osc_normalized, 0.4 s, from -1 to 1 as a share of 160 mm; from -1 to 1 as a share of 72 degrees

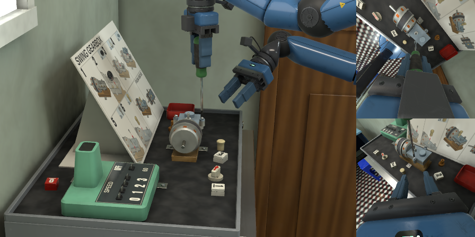R 557 -149 99, 53 65 -55, 78 -63 0, 42. L 628 -75 218, -4 3 -100, 59 -81 -5, 30. Base. Camera 428 1333 596, 17 -92 -35, -98 -18 2

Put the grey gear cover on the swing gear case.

[0.000, 0.000, 0.000, 0.000, 0.000, 0.000, 0.12, -0.003, 0.008, -0.002, 0.033, -0.020, 0.706, 1.00, 0.000, 0.000, 0.000]
